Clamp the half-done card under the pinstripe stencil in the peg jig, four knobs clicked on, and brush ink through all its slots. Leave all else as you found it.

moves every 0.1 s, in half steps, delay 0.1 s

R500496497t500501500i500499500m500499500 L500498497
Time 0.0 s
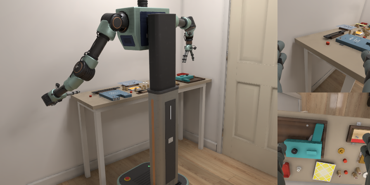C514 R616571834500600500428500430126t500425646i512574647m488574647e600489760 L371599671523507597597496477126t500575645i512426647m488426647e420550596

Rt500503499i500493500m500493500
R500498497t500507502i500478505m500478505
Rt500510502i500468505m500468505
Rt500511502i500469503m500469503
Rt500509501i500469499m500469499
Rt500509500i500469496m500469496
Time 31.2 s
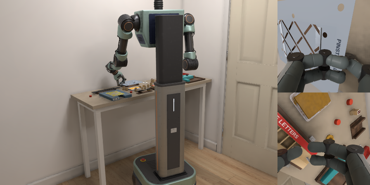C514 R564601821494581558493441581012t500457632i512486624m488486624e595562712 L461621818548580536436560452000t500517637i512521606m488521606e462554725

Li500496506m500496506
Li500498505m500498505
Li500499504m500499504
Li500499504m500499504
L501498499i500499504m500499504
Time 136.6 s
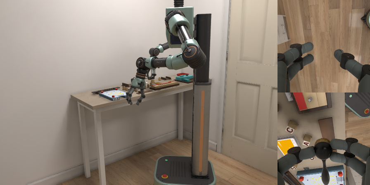C514 R520601774481597488544497410021t500479629i512517631m488516630e598514811 L490599599473596489583529548035t500527646i512474647m488475646e569530559

R506504523500536492500
R506504523500536492500
R506502523500534492500
R504502524501536493500
R504502524501536493500
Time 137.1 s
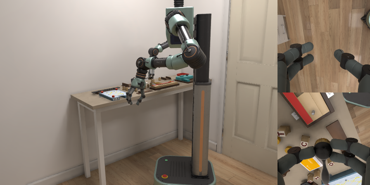C514 R521602780486599493511494401021t500479629i512517631m488516630e596512812 L490599599473596489583529548035t500527646i512474647m488475646e569530559

R506502523500536494500
R506502523500536494500
R507502521501536493500
R507502521503536494500
R507502521503536494500
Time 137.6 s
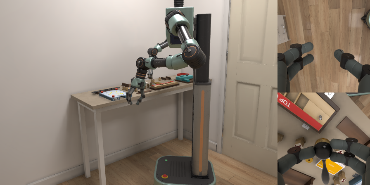C514 R522603787491600498476496403021t500479629i512517631m488516630e595510814 L490599599473596489583529548035t500527646i512474647m488475646e569530559

R506502523501536496500
R506500523501536496500
R506500523503536494500
R507500521503536497500
R509500520503536497500
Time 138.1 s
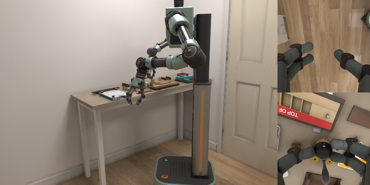C514 R524604794496600502444499417021t500479629i512517631m488516630e593509814 L490599599473596489583529548035t500527646i512474647m488475646e569530559

R509502520504536496500
R507502521503536497500
R507500521503536497500
R509500523503536497500
R507500521503536497500
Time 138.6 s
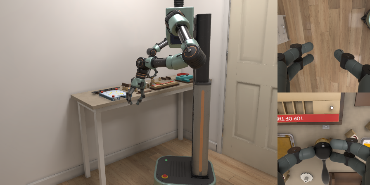C514 R526604800500600506419504441021t500479629i512517631m488516630e592507815 L490599599473596489583529548035t500527646i512474647m488475646e569530559

R509500520504536496500
R509500520503536497500
R510500521504536499500
R510502521506536497500
R509502520503536497500
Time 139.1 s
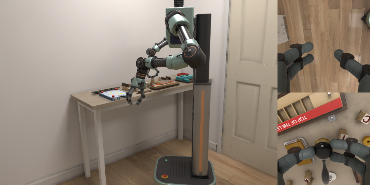C514 R528605806506600508404507473021t500479629i512517631m488516630e590505816 L490599599473596489583529548035t500527646i512474647m488475646e569530559

R510500518504536499500
R511500520504536499500
R510500518504536499500
R509500520506536497500
R509500520506536497500
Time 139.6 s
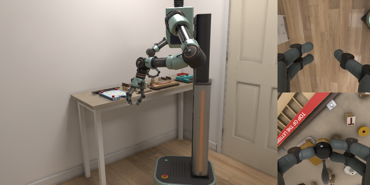C514 R530606811510599509401510508021t500479629i512517631m488516630e590504817 L490599599473596489583529548035t500527646i512474647m488475646e569530559

R510502518504536499500
R511500520506536500500
R511500520506536500500
R511500520507536499500
R510500518507536499500
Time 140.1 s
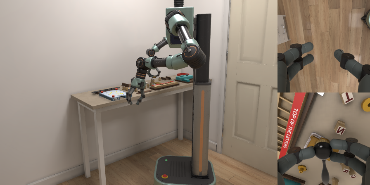C514 R533606817515598509410510542021t500479629i512517631m488516630e589503817 L490599599473596489583529548035t500527646i512474647m488475646e569530559

R510500518504534499500
R510500518506536500500
R510500518507536499500
R511500520507536499500
R510498518506536500500
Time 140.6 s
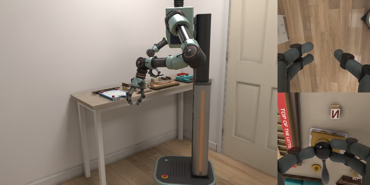C514 R535607823520598509430508571021t500479629i512517631m488516630e589504817 L490599599473596489583529548035t500527646i512474647m488475646e569530559

R511498517507536499500
R511500517507536499500t500511496i500488493
R510500518508536500500
R511498517507532501500
R510498516506528500500
